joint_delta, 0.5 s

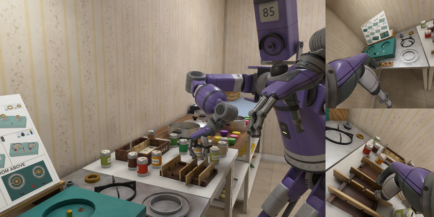R joints 120 10 -110 117 64 -102 147, 419 -6 917, 1 0 -100, 78 -63 0, 20, tips 15 29 124, 24 64 125, 6 64 125, -10 40 66. L joints 29 71 46 117 80 -106 13, 369 443 1146, 0 0 -100, -100 0 0, 96, tips 15 12 123, 21 -106 124, 4 -106 125, -13 -107 122. Torso joints 432. Base. Camera 702 954 1292, -14 -98 -17, -99 14 -1

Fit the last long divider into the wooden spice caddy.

R484475499487500493517499t500500500m500501500r500500500 L500500500500500500500500 B500500500
